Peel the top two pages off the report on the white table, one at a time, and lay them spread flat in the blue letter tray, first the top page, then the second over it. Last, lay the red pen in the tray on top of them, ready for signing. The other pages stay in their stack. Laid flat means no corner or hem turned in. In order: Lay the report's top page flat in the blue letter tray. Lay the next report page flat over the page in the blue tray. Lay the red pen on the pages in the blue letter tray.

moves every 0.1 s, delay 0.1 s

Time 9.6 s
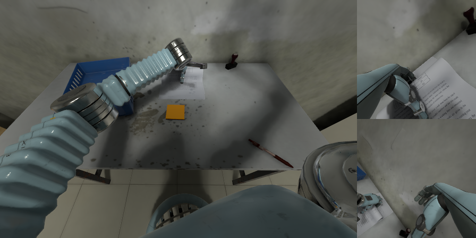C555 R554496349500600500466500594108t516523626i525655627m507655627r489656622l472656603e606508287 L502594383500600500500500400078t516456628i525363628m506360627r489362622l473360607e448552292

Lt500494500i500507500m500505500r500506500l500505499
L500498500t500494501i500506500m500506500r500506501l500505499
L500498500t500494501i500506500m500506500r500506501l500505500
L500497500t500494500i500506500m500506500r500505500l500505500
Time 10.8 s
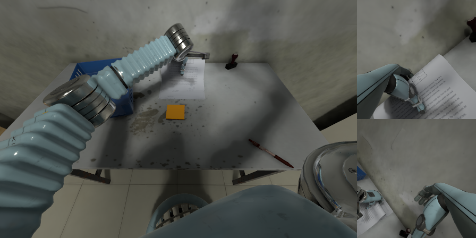C555 R554496349500600500466500594108t516523626i525655627m507655627r489656622l472656603e606508287 L503581383500600500500500400029t516432627i524388627m506384627r489386622l473384606e448546293

L499456500i500505500m500506500r500507500l500507500
L500453500t500499499r500506500l500506500e502470504
L500455500
L500460499t500501500m500501500r500503500l500503500
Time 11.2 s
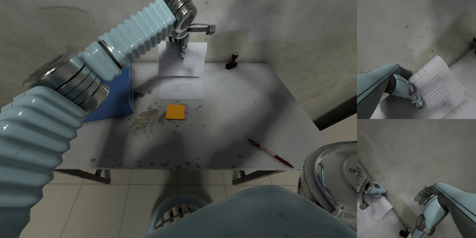C555 R554495349500600500466500594108t516523626i525655627m507655627r489656622l472656603e606508287 L503562383500600500500500400020t516428626i524393627m506390627r489394623l473391606e448534294

L500468499
L500478500t500501500i501499500
L500488500t500502500r499501500
Lt499500500i500504500m500505500r499505500l500505500
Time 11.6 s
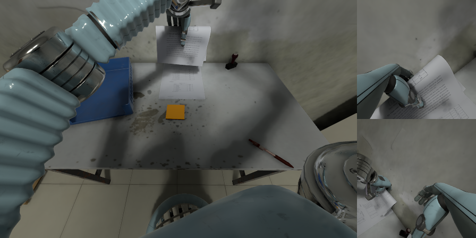C555 R554495349500600500466500594108t516523626i525655627m507655627r489656622l472656603e606508287 L503552383500600499500499400020t516428626i525392627m506391627r489395623l473393606e450528294

Lt500498500
hold
Li500501500
hold
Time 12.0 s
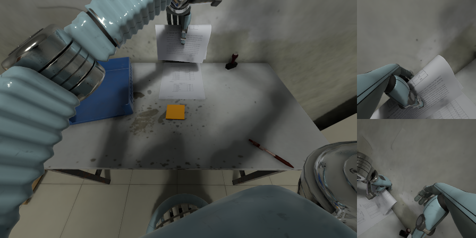C555 R554495349500600500466500594108t516523626i525655627m507655627r489656622l472656603e606508287 L503552383500600500500500400014t516426626i524396627m506395627r488400623l472398606e450528294

hold
Lr500501500
Ll500501500
hold
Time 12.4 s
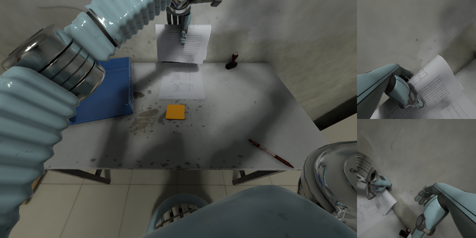C555 R554495349500600500466500594108t516523626i525655627m507655627r489656622l472656603e606508287 L503552383500600500500500400014t516426626i525396627m506395627r488401623l472398606e450528294

L497499499
L490499497500499500500
L480499494
L468499491500498500500
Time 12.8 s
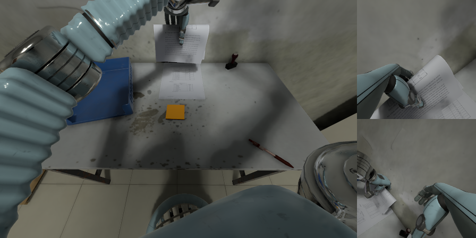C555 R554495349500600500466500594108t516523626i525655627m507655627r489656622l472656603e606508287 L498551382500600500501500400014t516426626i525396627m506395627r488401623l472399606e446529294

L459498489500497500500
L453498488500496500500e460504491
L450498487499496500500
L448499486499496500500
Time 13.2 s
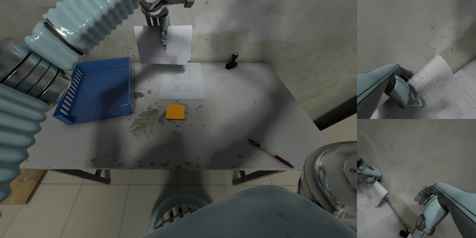C555 R554495349500600500466500594108t516523626i525655627m507655627r489656622l472656603e606508287 L479551377500600500506500400014t516426626i525396627m506395627r488401623l472399606e429532290

L448498486500496500500
L448498486499496500500
L449498486499496500500
L449498486499496500500e467501479
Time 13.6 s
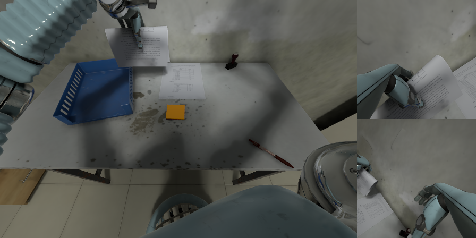C555 R554495349500600500466500594108t516523626i525655627m507655627r489656622l472656603e606508287 L457550371500600500512500401014t516426626i525396627m506395627r488401623l472399606e413535282

L449498486499496501500e469499477
L449498486500496501500e471500476
L450498487500496500500
L450499487499496500500
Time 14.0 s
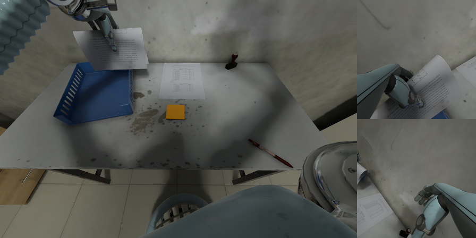C555 R554496349500600500466500594108t516523626i525655627m507655627r489656622l472656603e606508287 L434550365500600500518500402014t516426626i525396627m506395627r488401623l472399606e400536272

L451502487499496500500
L455508487500496500500
L463516490500497500500
L475524493
